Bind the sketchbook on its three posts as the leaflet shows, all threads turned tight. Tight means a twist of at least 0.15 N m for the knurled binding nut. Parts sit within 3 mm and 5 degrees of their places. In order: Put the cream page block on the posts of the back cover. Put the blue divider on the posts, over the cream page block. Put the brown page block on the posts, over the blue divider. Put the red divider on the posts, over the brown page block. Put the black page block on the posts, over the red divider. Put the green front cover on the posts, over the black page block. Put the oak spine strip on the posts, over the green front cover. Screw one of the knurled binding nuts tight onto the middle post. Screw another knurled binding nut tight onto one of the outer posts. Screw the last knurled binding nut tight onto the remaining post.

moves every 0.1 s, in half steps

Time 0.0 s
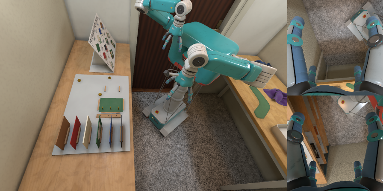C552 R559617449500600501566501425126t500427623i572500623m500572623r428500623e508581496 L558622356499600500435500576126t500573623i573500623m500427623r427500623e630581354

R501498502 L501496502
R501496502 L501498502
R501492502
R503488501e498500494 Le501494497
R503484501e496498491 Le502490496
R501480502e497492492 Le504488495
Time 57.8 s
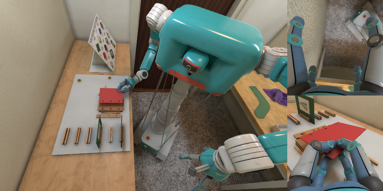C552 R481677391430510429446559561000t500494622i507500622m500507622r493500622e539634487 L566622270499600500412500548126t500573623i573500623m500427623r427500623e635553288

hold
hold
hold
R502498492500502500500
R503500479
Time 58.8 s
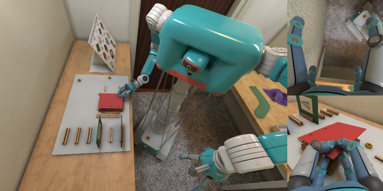C552 R482680382428511431450561562000t500494622i507500622m500507622r493500622e543639479 L565622270499600500412500548126t500573623i573500623m500427623r427500623e635553288

R501510497
R501510497507500500500
R501510497514500500500
R502504499516500502500
R502500499514500503500
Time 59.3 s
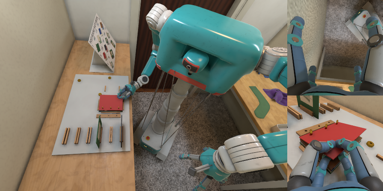C552 R482683382428517432450554567000t500494622i507500622m500507622r493500622e547640476 L566622270499600500412500548126t500573623i573500623m500427623r427500623e635553288

R502498499510500501500
hold
R501498502500500500500
hold
hold
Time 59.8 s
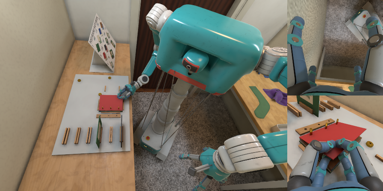C552 R482683381428519433450552569000t500493622i507500623m500507622r493500622e550639475 L565622270499600500412500548126t500573623i573500623m500427623r427500623e635553288

Rt500514491i477499483m500478484r522499485
Rt500505497i491500495m500492495r508500495
Rt500499500i501500500m500501500r499500500
Rt500498500i502500500m500502500r498500500
Rt500497500i503500500m500503500r497500500
Rt500497499i503500499m500503499r497500499
Ri503500500
R500498500t500498500i503500500m500502500r497500500
R501498502t500496500i505500500m500505500r493500500
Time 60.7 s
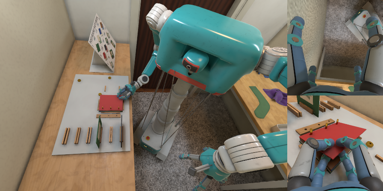C552 R482683381428519433449552569010t500488622i512500623m500511622r490500621e550639475 L565622270499600500412500548126t500573623i573500623m500427623r427500623e635553288

R501498509t500491501i509500500m500510501r486500501
R502496518r484500502
R504496531t500494501i507500501r483500503
R507496543t500497501r484500503
R507488553r486500502
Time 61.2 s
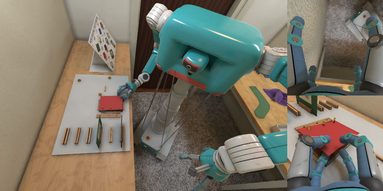C552 R483682386428519433450553568027t500480623i520500623m500521623r480500622e549636480 L566622270499600500412499548126t500573623i573500623m500427623r427500623e635553288

R504474550r490500501
R502458535499498503500r500500501
R499448520499496506500r507500500
R494444502501490512500r509500500
R492448484504484517500
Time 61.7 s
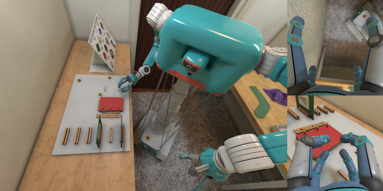C552 R484671395430516430445550567029t500479623i521500623m500521623r474500624e549629489 L566622270499600500412500548126t500573623i573500623m500427623r427500623e635553288

R491454472505480523500
R496460464508478526500
R501466458513478527500
R505470456518480527500
R511474455518480527500
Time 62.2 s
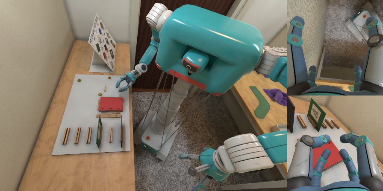C552 R483661385442510419424528558029t500479623i521500623m500521623r478500623e544631489 L565622270499600500412500548126t500573623i573500623m500427623r427500623e635553288

R512476453519480526500
R511480452518480524500
R512484449518480524500
R512488449518478524500
R510492450518478524500
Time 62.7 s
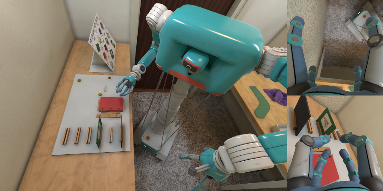C552 R487657371456512411410499544029t500479623i521500623m500521623r478500623e545637480 L566622270499600500412500548126t500573623i573500623m500427623r427500623e635553288

R510496450518478524500
R510498453518476524500
R508500454518476524500
R506500455517476522500
R506500455519476521500
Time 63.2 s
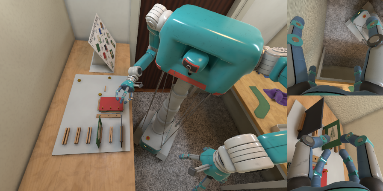C552 R489657358472520406406472522029t500479623i521500623m500521623r478500623e537644472 L565622270499600500412500548126t500573623i573500623m500427623r427500623e635553288

R506498458519476521500
R504498459520476520500
R504498459520474520500
R503498462520474520500
R503500465521476517500
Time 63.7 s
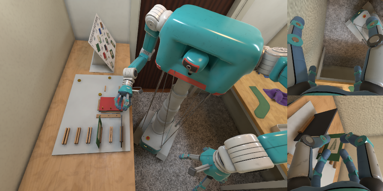C552 R491658346489534407412452493029t500479623i521500623m500521623r478500623e523649463 L565622270499600500412500548126t500573623i573500623m500427623r427500623e635553288

R501500466523476516500
R501500468523476516500
R501500473523476516500
R502502474524476515500
R503502479523478513500
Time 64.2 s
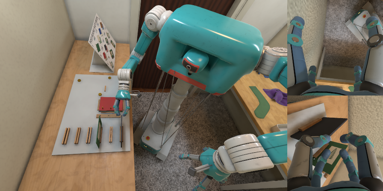C552 R491659338502553415425445463029t500479623i521500623m500521623r478500623e505650452 L565622270499600500412500548126t500573623i573500623m500427623r427500623e635553288

R502502484522480512500
R501502490517486508500
R499500496511492505500
R502498499504496502500
hold
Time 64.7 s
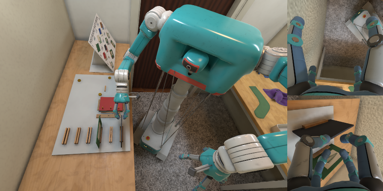C552 R492661335508564424434446448029t500479623i521500623m500521623r478500623e496648445 L565622270499600500412500548126t500573623i573500623m500427623r427500623e635553288

hold
hold
R500504500
R501510502
R501520502
R501528502t500505500i495500500m500496500r505500500
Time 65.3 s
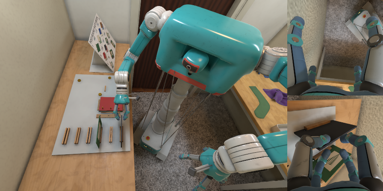C552 R492663335508564424434446448029t500479623i521500623m500521623r478500623e496648445 L565622270499600500412500548126t500573623i573500623m500427623r427500623e635553288

R500532500t500506500m500495500r506500500
R500530500i495500500
R501522502t500503498i495500498m500496498r505500498
R501514502t500501500i498500500m500498500r502500500
Rr501500500
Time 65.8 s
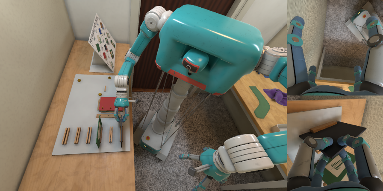C552 R491671335508564424434446448018t500485622i515500623m500516622r485500623e498648447 L565622270499600500412500548126t500573623i573500623m500427623r427500623e635553288

hold
Rt500503500i496500500m500497500r504500500
Rt500505500i495500500m500495500r505500500
Rt500505500i494500500r505500500
Rt500505500i494500500m500495500r505500500
Rt500501500i494500500m500495500r502500500
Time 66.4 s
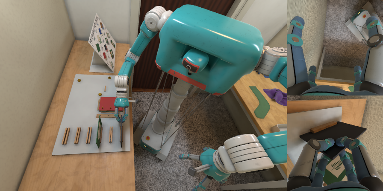C552 R491671335508564424434446448010t500489624i511500624m500512624r488500624e498648447 L565622270499600500412500548126t500573623i573500623m500427623r427500623e635553288

Rt500505497i492500496m500493496r508500496
Rt500513491i481500487m500481488r520500487
Rt500521486i472500477m500472478r529500478
Rt500521485i471500476m500471477r530500476
R501490502t500519487r528500478
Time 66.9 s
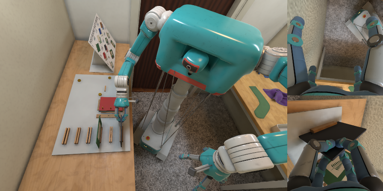C552 R491671335508564424434446448005t500492622i508500623m500510622r491500622e498648447 L565622270499600500412500548126t500573623i573500623m500427623r427500623e635553288

R501480502m500472478
R498464501
R499454503496502498500
R500454507489508495500
R501462512484514491500
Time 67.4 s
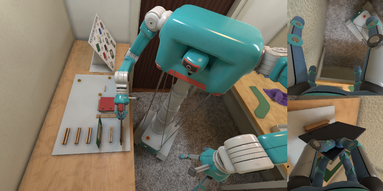C552 R491663336507561421432445451004t500492622i508500623m500510622r491500622e498648447 L565622270499600500412500548126t500573623i573500623m500427623r427500623e635553288

R502474518478518488500
R501484523474522486500
R499492527474526486500
R498494530476526485500
R500494533476524482500
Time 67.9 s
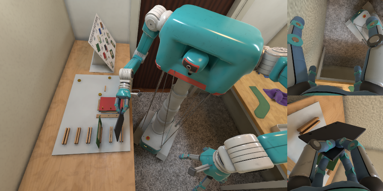C552 R491659341497545411419447476004t500492622i508500623m500510622r491500622e514650458 L565622270499600500412500548126t500573623i573500623m500427623r427500623e635553288

R500496536478524481500
R498496540478526481500
R499498542478526481500
R499498542480526480500
R497500543480526480500
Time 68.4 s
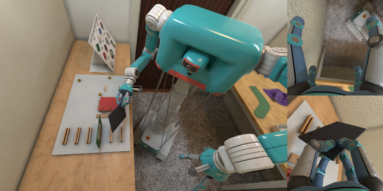C552 R490658352480526406408463509004t500492622i508500623m500510622r491500622e532647468 L565622270499600500412500548126t500573623i573500623m500427623r427500623e635553288

R495500544478524478500
R497502545480524477500
R495504547482524476500
R492506546482524476500
R492508546482522476500
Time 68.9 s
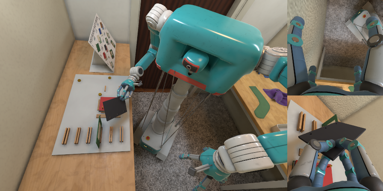C552 R488659364463515408407487536004t500492622i508500623m500510622r491500622e542641476 L566622270499600500412500548126t500573623i573500623m500427623r427500623e635553288

R490510547482522476500
R489512545482522476500
R490514543481522474500
R490516543481522474500
R490518543481520474500
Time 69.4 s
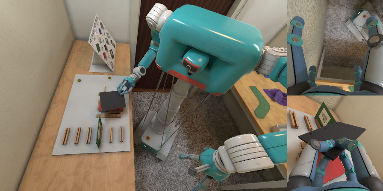C552 R485662375449510415416514552004t500492622i508500623m500510622r491500622e543636483 L565622270499600500412500548126t500573623i573500623m500427623r427500623e635553288

R490522540481520474500
R489524538479520476500
R493528536478518474500
R493532533480518473500
R494536530482516476500
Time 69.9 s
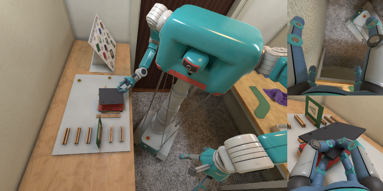C552 R482671386436509424435547561004t500492622i508500623m500510622r491500622e540633488 L565622270499600500412500548126t500573623i573500623m500427623r427500623e635553288

R496536527484514479500
R499530520487512484500
R499520513492508488500t500518488m499472477
R501510504
R501500502
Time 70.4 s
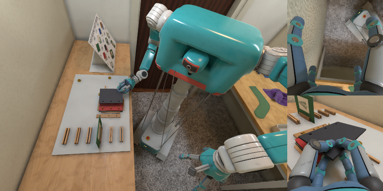C552 R481678391430511429448560561004t500492622i508500623m500510622r491500622e538634487 L565622270499600500412500548126t500573623i573500623m500427623r427500623e635553288

hold
hold
R502498492
R503498479500502500500
R505500468501504502500
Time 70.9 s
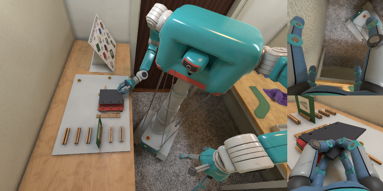C552 R481678389430511429448560561004t500492622i508500623m500510622r491500622e539635486 L565622270499600500412500548126t500573623i573500623m500427623r427500623e635553288

R506500462501504502500
R506502470
R502506482
R502508492
R501508497i471501476m499472477r528501478
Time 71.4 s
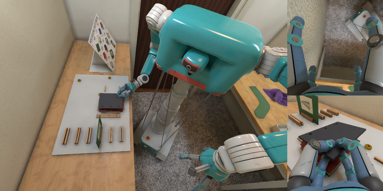C552 R482680382429511431449559562004t500492622i508500623m500510622r491500622e542639479 L565622270499600500412500548126t500573623i573500623m500427623r427500623e635553288

R502508499506500501500i471501476m499472477r528501478
R502510499510500501500i471501476m499472478
R502506499510500501500i471501476m499472478
R500502500510500501500i471501476m499472478
R500498500507500500500t500517489i471501476m499472478
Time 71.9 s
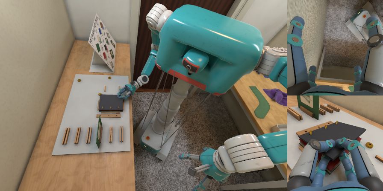C552 R482682382429515432449555566004t500492622i508500623m500510622r491500622e545639477 L565622270499600500412500548126t500573623i573500623m500427623r427500623e635553288

Ri471501476m499472478
Ri471501476m499472478
Ri471501476m499472478r528501479
Rt500513492i477501483m499478484r522501485
Rt500505498i491500496m500492496r508500496
Rt500499500i501500500m500501500r499500500
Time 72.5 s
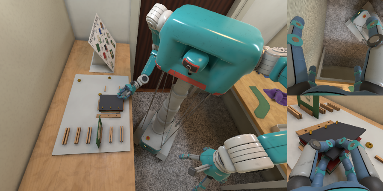C552 R482682382429517432449554567005t500492622i508500623m500510622r491500622e546639477 L565622270499600500412500548126t500573623i573500623m500427623r427500623e635553288

Rt500498500i502500500m500502500r498500500
Rt500497499i503500499m500503499r497500499
hold
Rr498500500
Ri501500500m500501500
Rt500495500i506500500m500505501r493500501
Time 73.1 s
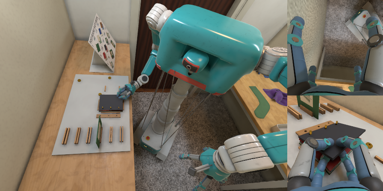C552 R482682382429517432449554567013t500488622i512500622m500513622r488500622e546639477 L565622270499600500412500548126t500573623i573500623m500427623r427500623e635553288

R503498508t500490501i509500501m500507501r488500501
R504498517m500507501r485500501
R507496532t500495501r485500502
R507494546i503500500r486500502
R505486552501500502500r488500502
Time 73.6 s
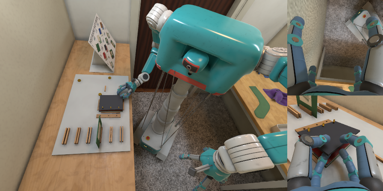C552 R483681388429517432449554567029t500478623i521500623m500521623r477500622e546636482 L566622270499600500412500548126t500573623i573500623m500427623r427500623e635553288

R504474550m500501500r492500501
R501460538499498503500r502500501
R494450521502496506500r507500500
R488448501503490512500
R483452485502486518500r506500499
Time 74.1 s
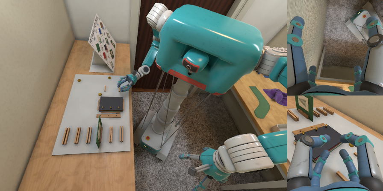C552 R483672395430515431445551566030t500478623i522500623m500521623r474500624e545629491 L566622270499600500412500548126t500573623i573500623m500427623r427500623e635553288

R478462474504480524500
R476470468506478527500
R476472463510478529500
R475472459514480529500
R475472454516480528500
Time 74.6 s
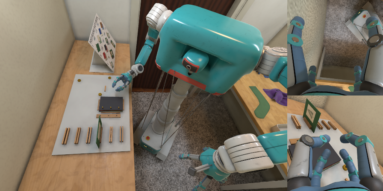C552 R477662386443505418422528556030t500478623i522500623m500522623r478500623e532631491 L565622270499600500412500548126t500573623i573500623m500427623r427500623e635553288

R474474450518480527500
R472480447518482527500
R472484447518482527500
R471488445518480527500
R471490445518480527500
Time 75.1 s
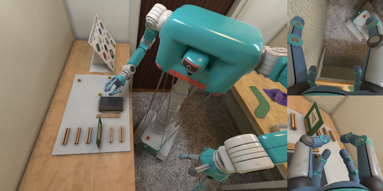C552 R469658371457506410410498543030t500478623i522500623m500522623r478500623e522638483 L566622270499600500412499548126t500573623i573500623m500427623r427500623e635553288

R474494446518480527500
R475496447519478526500
R475498447519478526500
R476500449519478526500
R482500452520478523500
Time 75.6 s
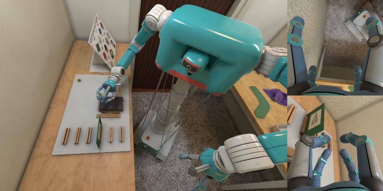C552 R463658356474514405407469521030t500478623i522500623m500522623r478500623e502640474 L565622270499600500412500548126t500573623i573500623m500427623r427500623e635553288

R486498454522478522500
R492498455522478522500
R496498457522478522500
R498496458522478519500
R500496460524478518500
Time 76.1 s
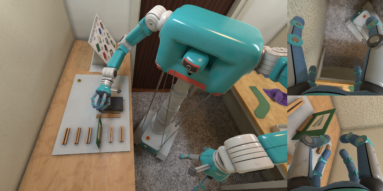C552 R461658344489530405414449494030t500478623i522500623m500522623r478500623e484636464 L565622270499600500412500548126t500573623i573500623m500427623r427500623e635553288

R502496463524476518500
R504498466525476517500
R502500470527478516500
R501500473528478513500
R502500477527480511500
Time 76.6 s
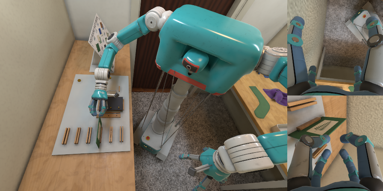C552 R461660335502552414427442463030t500478623i522500623m500522623r478500623e468627452 L565622270499600500412500548126t500573623i573500623m500427623r427500623e635553288

R501500483524482508500
R501500490518488505500
R499498496512492504500
R502498499
hold
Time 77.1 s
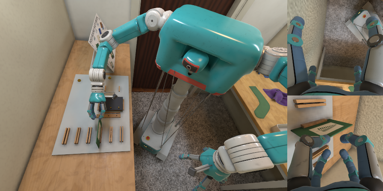C552 R461661332508564424435446448030t500478623i522500623m500522623r478500623e461621445 L565622270499600500412500548126t500573623i573500623m500427623r427500623e635553288

hold
hold
R501504502
R501510502
R502522503
R504530502t500504500i496500500m500496500r504500500
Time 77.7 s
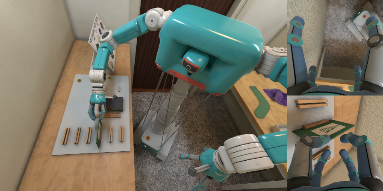C552 R462664332508564424434446448030t500478623i522500623m500522623r478500623e462622445 L565622270499600500412500548126t500573623i573500623m500427623r427500623e635553288

R504532502t500505500i495500500
R501532502t500505500i495500500m500495500r504500500
R501524502t500502499i497500499m500497499r503500499
R501514502t500508497i488500495m500488495r512500495
R501506502t500502499i497500499m500497499r503500499
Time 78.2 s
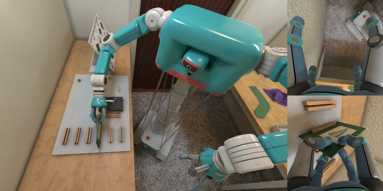C552 R462671332508564424434446448017t500485622i515500622m500515622r484500622e464625444 L565622270499600500412500548126t500573623i573500623m500427623r427500623e635553288

Rt500506497i491500496m500491496r508500496
Rt500497502i504500503m500504503r496500503
R501496502t500500502i501500503m500501503r499500503
Rt500500503i505500503m500506503r499500503
Rt500503501r503500501
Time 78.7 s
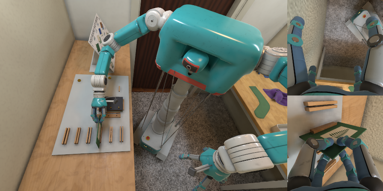C552 R462672332508564424434446448014t500487623i513500623m500514623r486500623e464625444 L565622270499600500412500548126t500573623i573500623m500427623r427500623e635553288

Rt500505500r505500500
Rt500506500r505500500
Rt500506500r505500500
Rt500504497i493500497m500493497r507500496
Rt500512492i481500490m500481490r519500488
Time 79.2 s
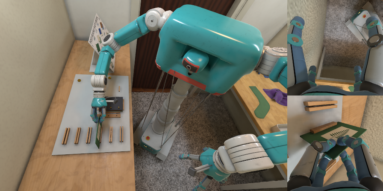C552 R462672332508564424434446448011t500492624i515500623m500516623r490500624e464625444 L565622270499600500412500548126t500573623i573500623m500427623r427500623e635553288

Rt500519485i472500480m500472481r528500477
Rt500520485i475500481m500475482r529500477
R501496502i478500483m500478484r528500477
R501490502
R501480502r527500478
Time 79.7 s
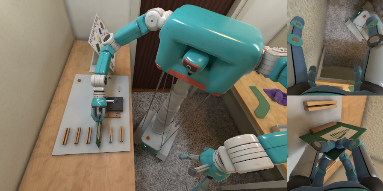C552 R462671332508564424434446448002t500493622i508500620m500509620r492500622e464625444 L565622270499600500412500548126t500573623i573500623m500427623r427500623e635553288

R499466503
R499454503497502499500
R500454507491506497500
R501462512484512494500
R501474516477516491500
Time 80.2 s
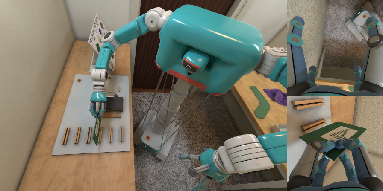C552 R462660334505557418430444457002t500493622i508500620m500509620r492500622e464624449 L565622270499600500412500548126t500573623i573500623m500427623r427500623e635553288

R502486521473518489500
R500494526473520489500
R501496531472522487500
R500496533474522486500
R500496536475522483500i478499484m499478485r527499478
